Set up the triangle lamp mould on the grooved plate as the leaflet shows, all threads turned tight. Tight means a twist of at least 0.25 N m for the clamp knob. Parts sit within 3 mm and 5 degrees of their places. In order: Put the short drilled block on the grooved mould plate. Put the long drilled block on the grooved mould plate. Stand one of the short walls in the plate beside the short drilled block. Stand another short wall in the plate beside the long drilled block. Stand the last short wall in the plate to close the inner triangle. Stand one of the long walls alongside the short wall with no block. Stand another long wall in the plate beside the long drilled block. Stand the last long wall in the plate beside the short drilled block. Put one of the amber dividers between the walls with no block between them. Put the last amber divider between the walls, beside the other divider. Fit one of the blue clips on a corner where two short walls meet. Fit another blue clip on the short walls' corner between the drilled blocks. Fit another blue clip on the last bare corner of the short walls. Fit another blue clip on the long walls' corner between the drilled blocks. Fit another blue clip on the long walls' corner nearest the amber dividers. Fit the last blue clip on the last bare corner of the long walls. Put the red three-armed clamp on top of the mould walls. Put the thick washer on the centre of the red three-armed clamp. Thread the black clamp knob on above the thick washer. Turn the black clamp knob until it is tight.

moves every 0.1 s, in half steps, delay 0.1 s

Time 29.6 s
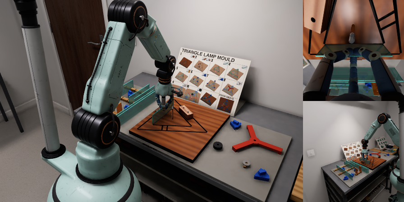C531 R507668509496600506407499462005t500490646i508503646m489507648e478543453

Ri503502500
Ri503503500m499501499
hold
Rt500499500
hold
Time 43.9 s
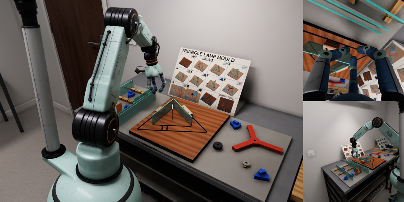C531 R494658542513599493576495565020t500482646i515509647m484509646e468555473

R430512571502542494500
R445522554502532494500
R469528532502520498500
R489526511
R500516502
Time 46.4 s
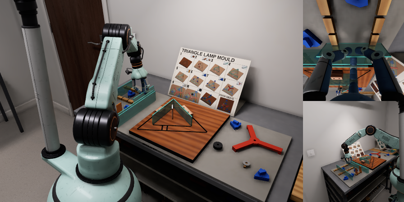C531 R478670557514598490592491539011t500489646i510506647m486508647e462569486

Rt500505500i495497500
Ri496497500
Rt500501500i498498499m502499500
Rt500504498i494496496m506496498
Rm507496498
hold
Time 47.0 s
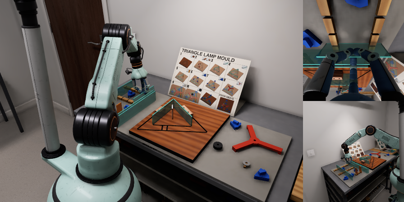C531 R479670556514598490592491539003t500493647i505504647m487508647e462569486

R500500502
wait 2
R500492500504500502500t500503498
R500482500506500504500i496497497
R500474500507500511500
R502466500511500515500
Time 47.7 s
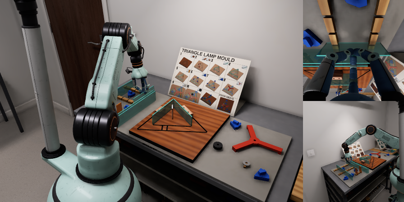C531 R478668557512599492592492539002t500493646i505504647m488506646e463566484

R504448498507500511500t500502499
R502428494502502504500i496497498m501500499
R510410481500508502500
R521402462500518500500
R537416435500530500500
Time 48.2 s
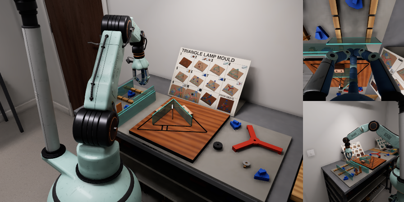C531 R480650554505600497594497535001t500493646i505505647m490505645e465555474

R549442414500540500500t500501500i499499500m501499502
R556470400500546502500
R559488394498548502500m502499501
R559498392498548500500t500502500m505498500
R559500394498548500500m505497499
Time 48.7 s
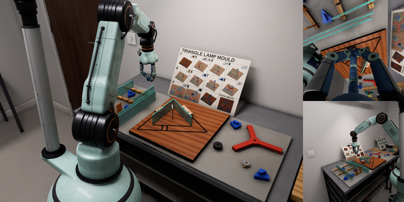C531 R494639529502600496600497497001t500493647i506505648m491505647e469540454

R559500392498550500500t500500499i499499499m504498499
R561500393496550500500t500504497i494496496m505497496
R561502393496550500500
R558508398496548500500t500505498i493496497
R545528419496536498500
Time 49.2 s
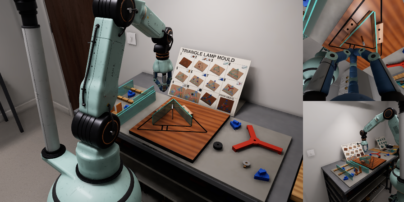C531 R510639500500600495588498452000t500493646i506504647m493504646e470534438

R531546442496526498500i494496497m505498498
R517546469498514500500
R507534489
R502518498t500504498
hold
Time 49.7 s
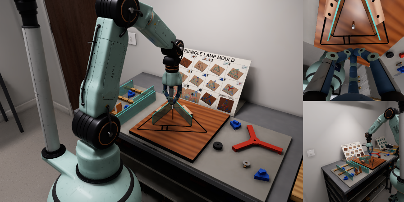C531 R516649489499600493579497438000t500493647i505504647m492504647e473535439

Ri495497497
hold
R500498502t500503498
R498490504500496500500t500500499i498499498m502499499
R495482508500486500500t500493499i505503499m497502499
R490486519500464502500t500489500i510505500m493504500
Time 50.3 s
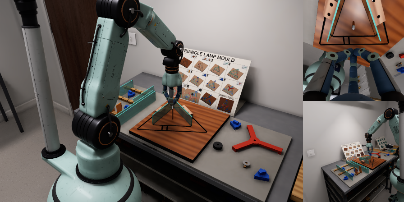C531 R516647490499600493580497440000t500492646i506505647m492504647e473534438

R483496531502442504500i509505500m493505500
R479502542502424504500
R476500548502412504500
R474500550502408506500
R472500548502410506500t500501500
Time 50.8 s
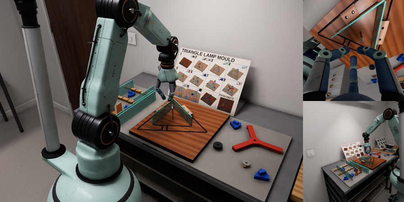C531 R511646500500600494600500501020t500482647i515510647m485509647e472536443

R474500548504410504500i500499500
R474500550504408504500
R474500550502408506500
R474500550502408504500
R474502548502408504500
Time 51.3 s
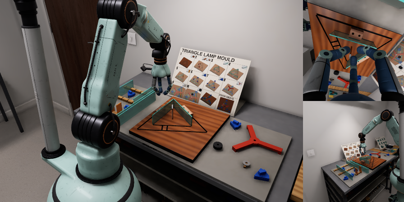C531 R504646513500600495565504576019t500483646i515509647m485509647e471539450

R472500548502408504500
R474500550502410504500
R474500550502410504500
R474500550502408502500
R474500548502408502500
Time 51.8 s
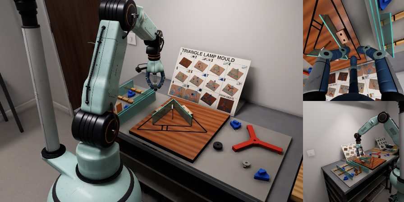C531 R496646527501600496485504599019t500483646i515509647m485509647e470543457

R474502548500408502500
R474500550500408502500
R474500548500410502500
R474500548502408502500
R474500548502408502500
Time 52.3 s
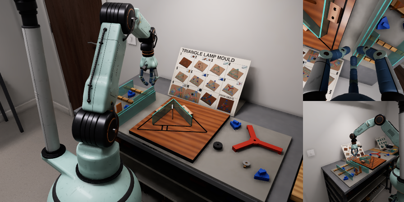C531 R489646540502600497415503553019t500483646i515509647m485509647e468548466

R474504548500410502500
R474514550500410502500
R474530546500414502500
R481558535502434500500
R488576521502458500500
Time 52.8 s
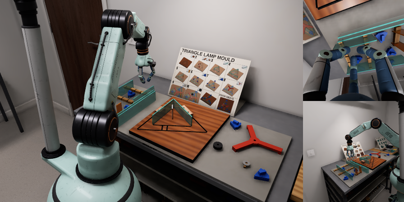C531 R482651553502600498403501474019t500483646i515509647m485509647e466557475

R495566510500480500500
R498542504500494500500
R500518500
R500506498502500500500
hold
